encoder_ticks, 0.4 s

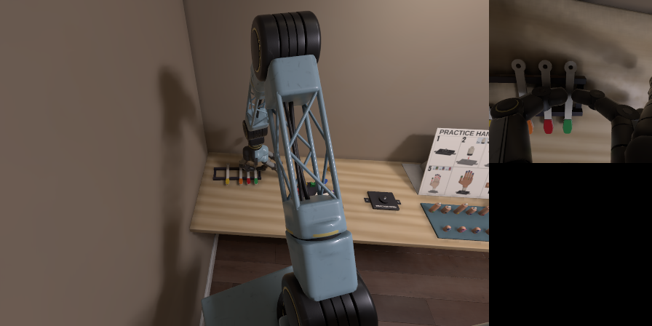R joints 7 44 -2 110 -6 22 106, 692 -112 19, 6 -8 -100, -32 -95 5, 4, tips 0 -16 158, 30 121 160, 0 11 161, -30 121 160. Torso joints 478. Camera 15 178 868, 64 -22 -74, -32 -95 0
2123,2548,2022,3296,1982,2302,3249,4,0,-16,158,30,121,160,0,11,161,-30,121,160,478

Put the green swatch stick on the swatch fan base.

2123,2527,2021,3299,1984,2319,3245,0,0,-13,156,30,108,169,0,7,158,-30,108,169,478
